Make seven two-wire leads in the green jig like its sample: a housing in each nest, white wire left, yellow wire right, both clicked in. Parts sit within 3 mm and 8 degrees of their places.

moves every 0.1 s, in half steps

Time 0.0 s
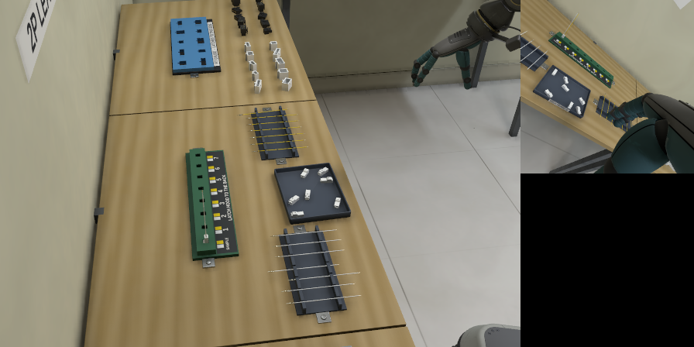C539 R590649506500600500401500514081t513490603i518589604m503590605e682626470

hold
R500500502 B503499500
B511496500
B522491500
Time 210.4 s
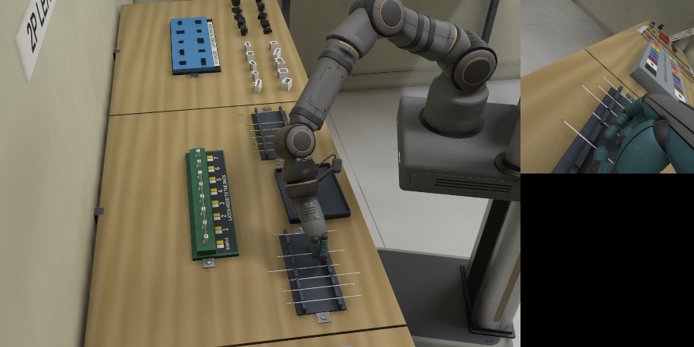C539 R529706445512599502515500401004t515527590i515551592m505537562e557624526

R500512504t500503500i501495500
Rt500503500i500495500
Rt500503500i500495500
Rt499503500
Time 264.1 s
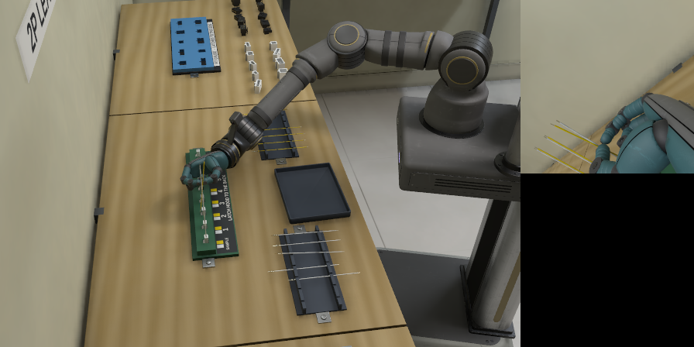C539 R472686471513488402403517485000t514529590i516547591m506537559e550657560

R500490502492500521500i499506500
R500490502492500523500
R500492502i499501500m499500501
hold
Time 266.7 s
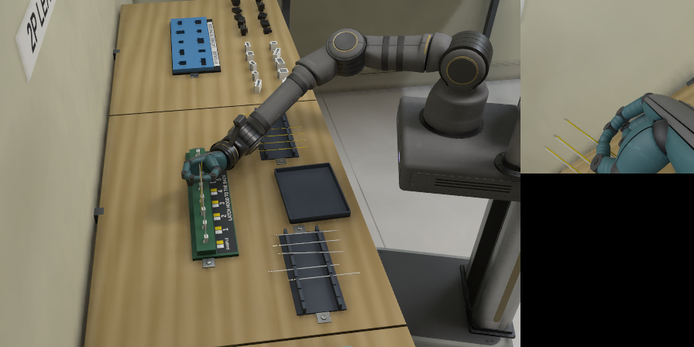C539 R472685471515486402401503484000t515534590i517542592m505537555e550661560

R500510500m500501498
R500514502t502512492i502488491
R500514502
hold
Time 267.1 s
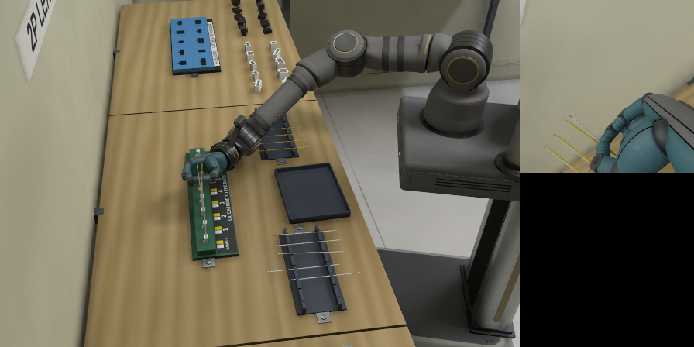C539 R472685471515485402401502484000t515534591i516542592m505538553e550661559

hold
Rt500509495i501491494
Rt500506496i501494496m500499501
Rt499504498i500496498m500499503
hold
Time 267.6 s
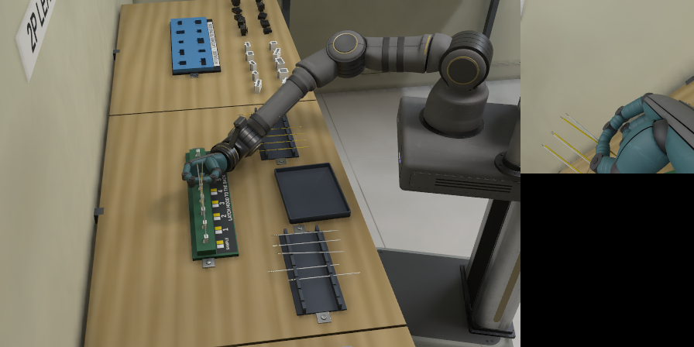C539 R472686471515486402401502484000t516534591i517542592m505537554e550662559

Ri500496497m500500503
Rt500505497
Rt500504498i501497498
Rt500501499i500499499m500500499
R500500502t500499500i500501500
Rt500498500
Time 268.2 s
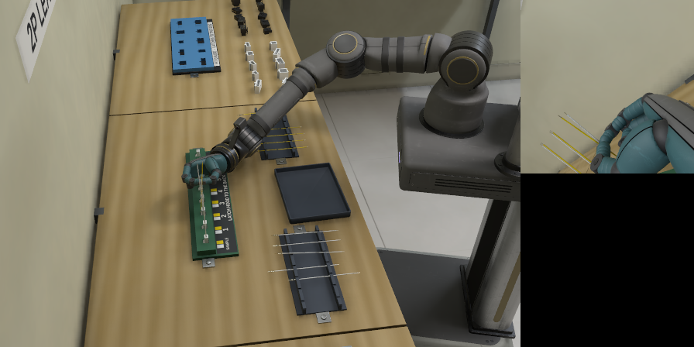C539 R472686471515486402401503484000t515533591i516543592m505537556e550662559

R500498502t500497500i499502501
Rt500495500i499506500m500500502
Rt500493500i499509500m500500504
R500492500t500496500m500500504
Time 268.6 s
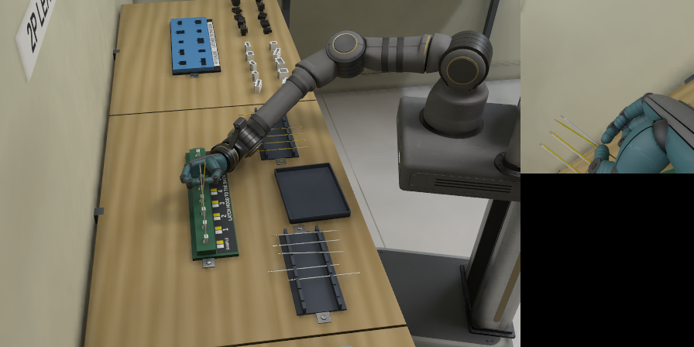C539 R472686471515486402401503484002t515528591i515548592m505537558e550662559

R502488500t500505500i501495500m500500505
R502488500t500506500i500495500
Rt500506500i500494500
Rt500504500i500496499
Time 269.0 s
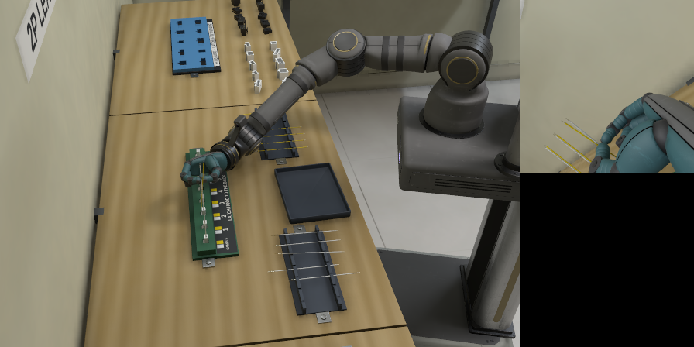C539 R472685471515486402401503484000t515532591i516546592m506537562e550661560

Rt500503500
Rt500504500
Rt500501499i500497499
Rt501503498i501496498m500500498
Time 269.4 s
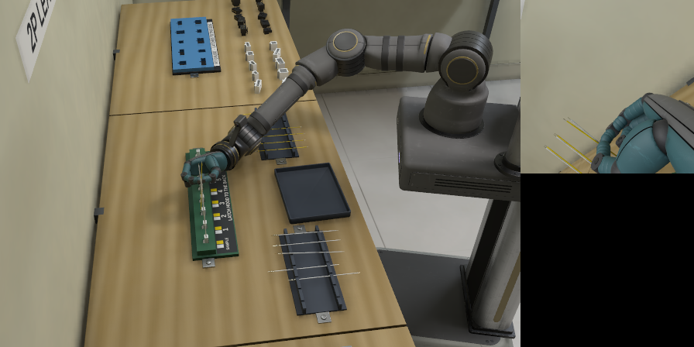C539 R472685471515486402401503484000t515534591i516544592m506537562e550661560

Rt501504497i501494497m500500497
hold
Ri501495497m500500497
hold
Rm500500497
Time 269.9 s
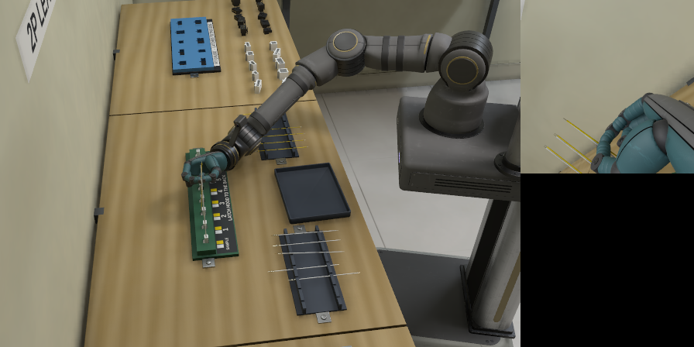C539 R472685471515486402401503484000t515534591i516543592m506537558e550661560

hold
Rt501506496i502494496m500500497
R500502502t501510494i502490493
R500506502t501512493i501488492m500500498
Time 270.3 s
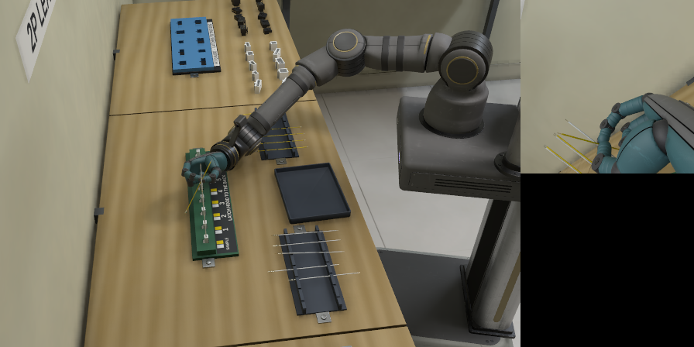C539 R472685471515486402401503484000t514535590i518542592m506537555e550661560

R500510502t502509494i499492494m500501498
R500510500t503507496i500494496m500501499
Rt503504498i500496498m500500501
Rt504504498m500499503
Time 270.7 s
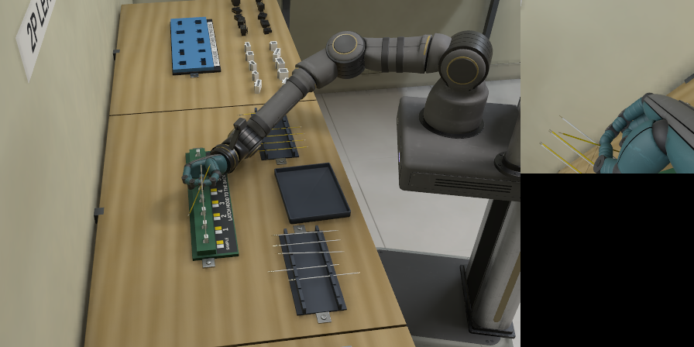C539 R472687470515486402401503484000t512534590i516542592m506537554e550662559

R500500502
hold
Rm500500502
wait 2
R502490502
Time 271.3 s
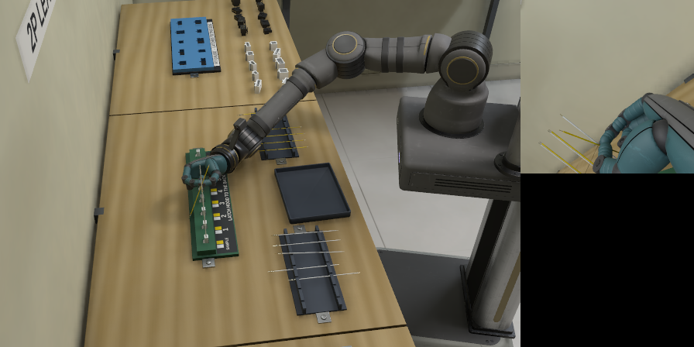C539 R472687471515486402401503484000t513534591i516542592m506537558e550662559

R502480502
R500468502
R500464500
R500464500
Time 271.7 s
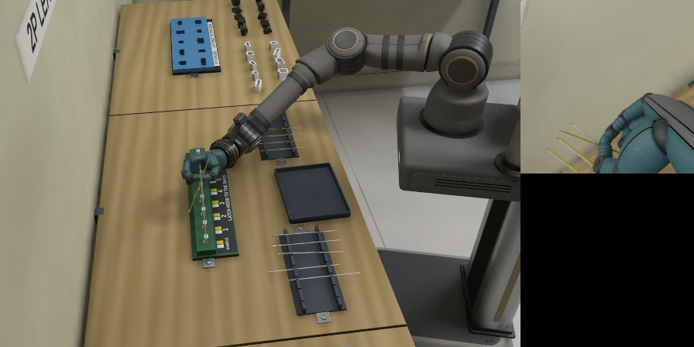C539 R472684471515486402401503484000t513534591i516542592m506537558e550660560

R502468500
Rm500500499
R500490502
hold
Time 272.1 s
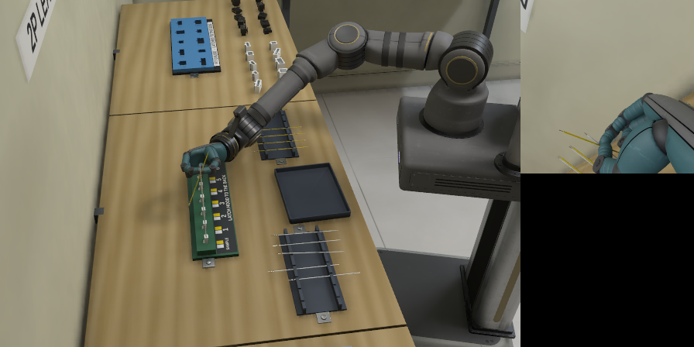C539 R472679471515486402401503484000t513534591i516542592m506537557e550657561

hold
hold
R503496510
R504494522
R511492535
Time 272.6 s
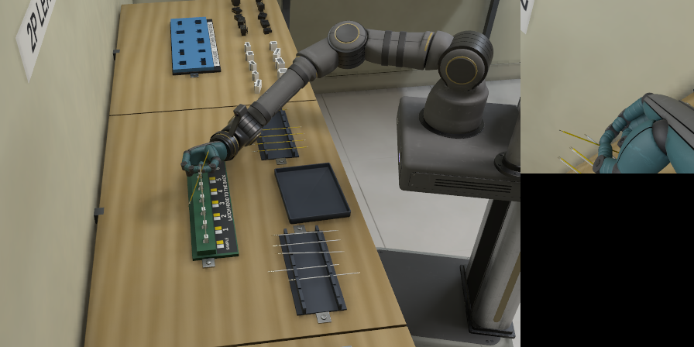C539 R472679472515486402401503484000t513534591i516542592m506537557e550657562

R519492542
R537490541
R551488536
R559490537504496500500
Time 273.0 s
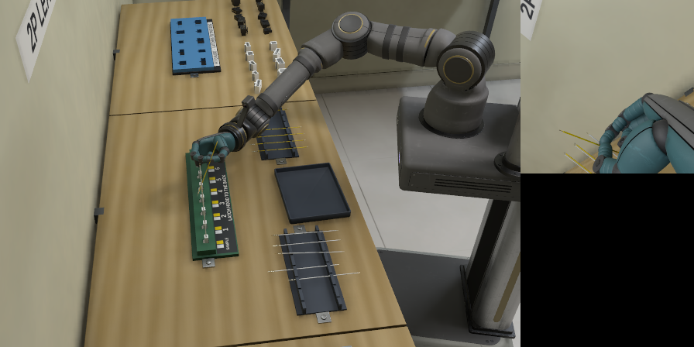C539 R477677478515486402401503485000t513534591i516542592m506537557e554654571

R559494543512490501500
R551504562528476506500
R544514582543464511500
R540522602557452519500
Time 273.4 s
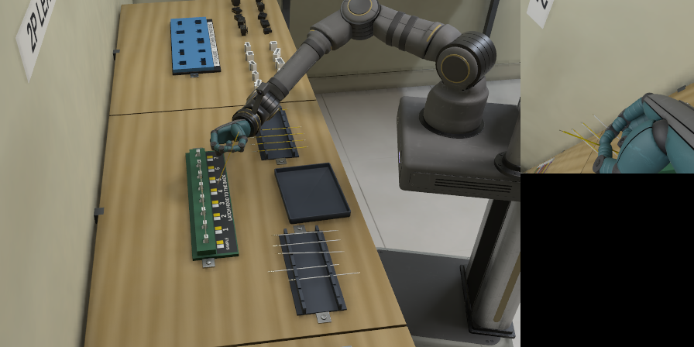C539 R486677486522496403403502478000t513534591i516542592m506537557e559644577

R537526613564446525500
R539528619568444529500
R541530620567442535500
R543530620563442541500
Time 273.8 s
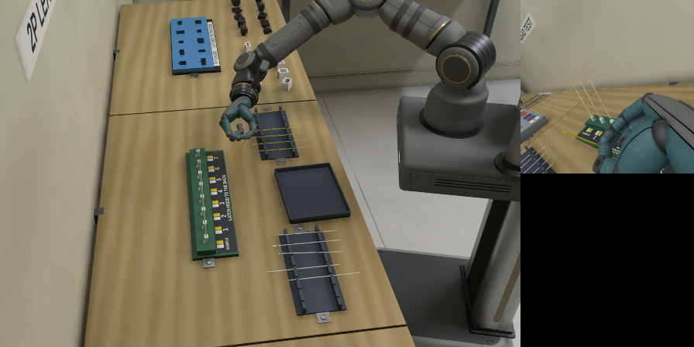C539 R494684505547534419413502451000t513534591i516542592m506537557e561631573

R543530618561440545500
R545532618556440551500
R545532618552440554500
R547534618545440560500
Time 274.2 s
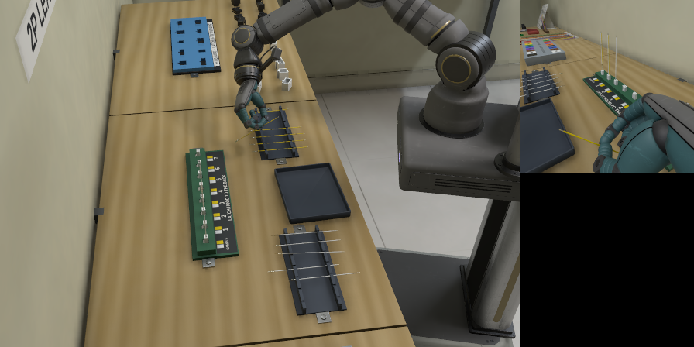C539 R502691528553575460437503423000t513534591i516542592m506537557e564625573

R549534618541442561500
R549534614535444563500
R548532606529446561500
R537530583522458548500
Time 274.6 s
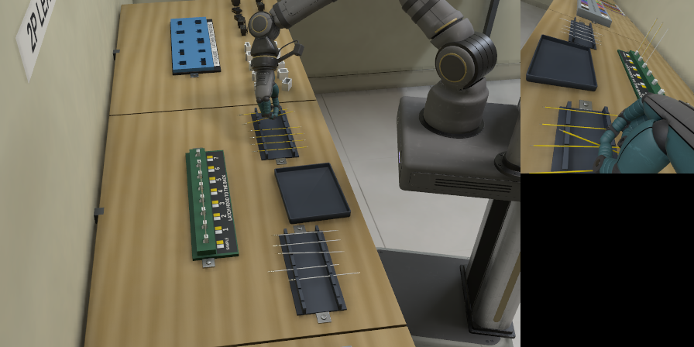C539 R510698549528596493464503407000t513534591i516542592m506537557e573617577

R525526558513470533500
R512526531507484517500
R505528512
R500530504
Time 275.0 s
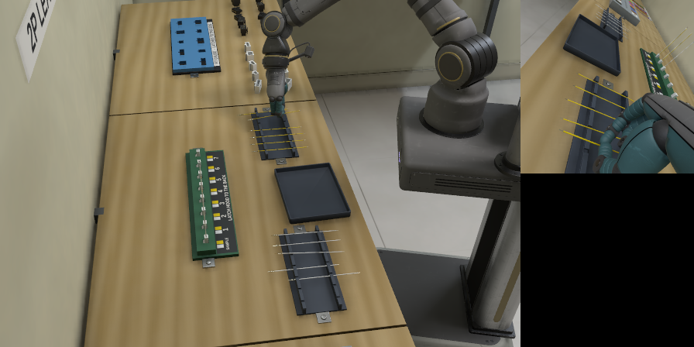C539 R513703557514599501476505403000t513534591i516542592m506537557e577616579

R500530500t503503498i501497498
R500524500t501501499i500499499
R500516500t500499500i500501500
R500508500t500499500
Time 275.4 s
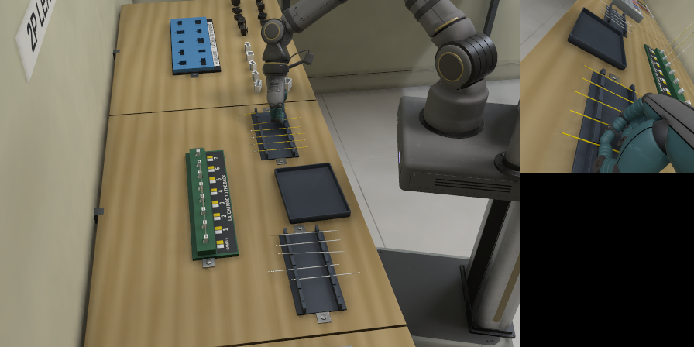C539 R513707557514599501476505403000t513533590i516542592m506537557e575618580

Rt500498500i500502501
Rt500497500i499503501
R500500500t500493500i498509501m500500501
R500492500t501492501i498513500m500500502
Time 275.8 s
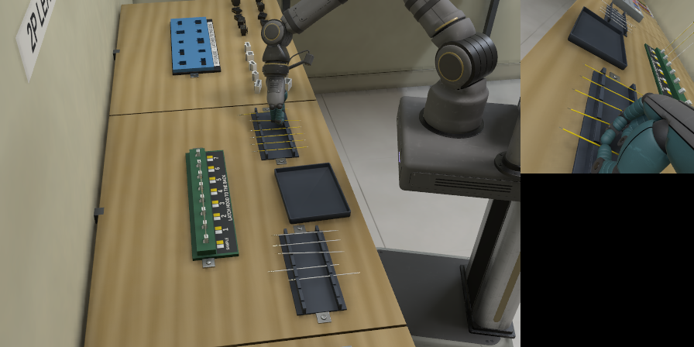C539 R513708557514599501476505403000t513531590i516543591m506537557e575618580

R500482500
R500474500t502497500i500503500m499500504
R500472500t501501499i500499500
R500480500m500500503
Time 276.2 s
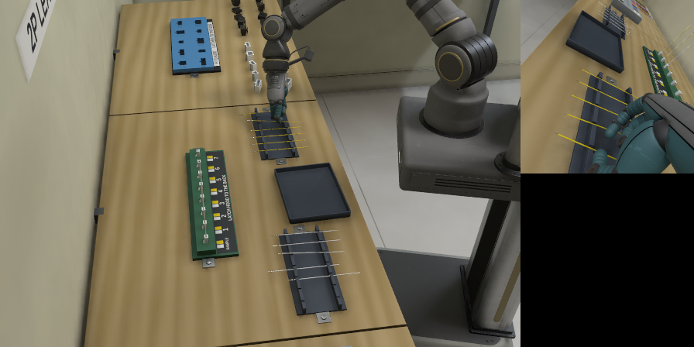C539 R513704557514599502476505403008t514525591i515554592m505536561e576616580

hold
Rt500501500i500499500
hold
hold
R501496492500490502500
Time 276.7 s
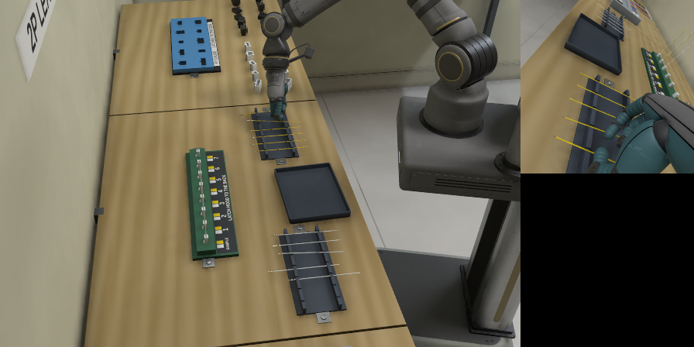C539 R513703557514599501476505403006t514526590i515553592m506536562e577616579

R501492482498478502500
R503486462496458504500
R504484450494444504500
R506486452492446503500
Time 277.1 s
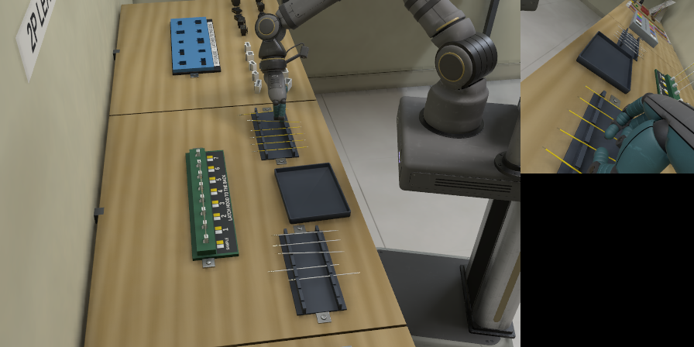C539 R513701550512599502501502400006t514526590i515553592m506536562e574617578

R505488464494458502500
R504492480496476500500
R501496490
hold
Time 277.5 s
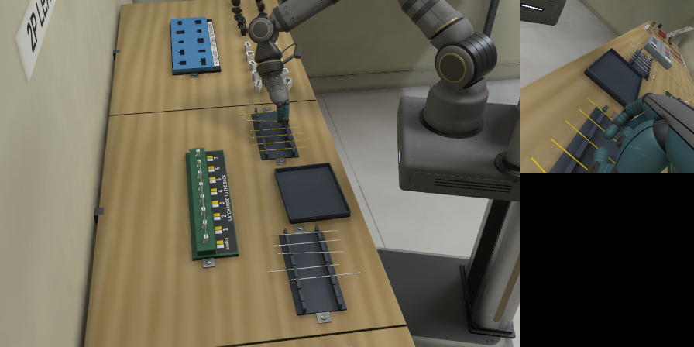C539 R514700547511599502515500401006t514526590i515553592m506536562e571619577

hold
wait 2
R500510506
R497522510
R497538514
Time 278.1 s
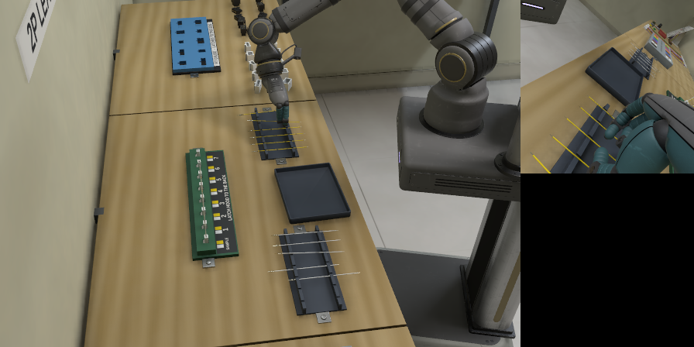C539 R514701547511599502515500401006t514526590i515553592m506536562e571620577

R497546516t500501500i500497500
R497540512t500503500i500495500
R497528508
Rt500503500i500495500
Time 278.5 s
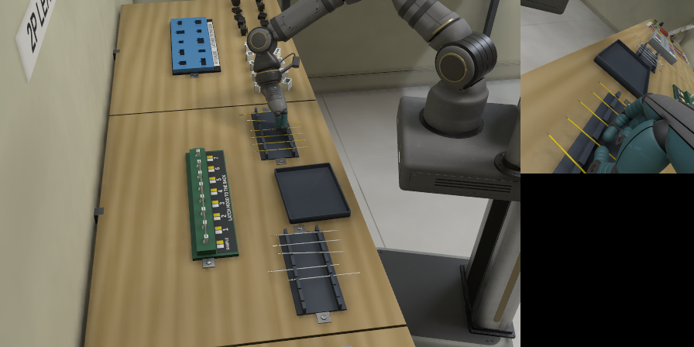C539 R513708549512599502515500401002t514528590i515549592m506536562e569624579

Rt500503500i500495500
Rt500503500i501495499
Rt500503500
Rt500504500i500498500
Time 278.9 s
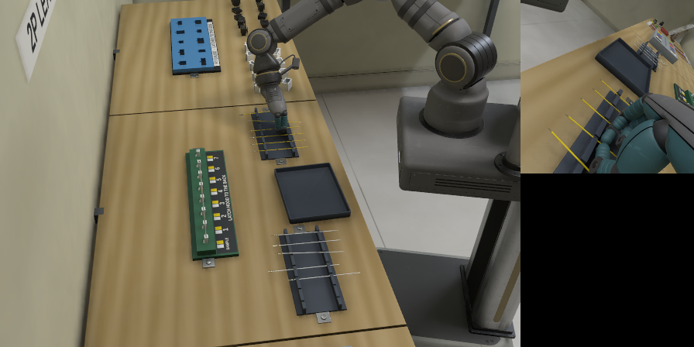C539 R513709550511599502515500401000t514531591i516544592m506536562e569624579

Rt500504500
Rt500500499
Rt501501498i501497498m500500499
Rt501502498i501496497m500500497
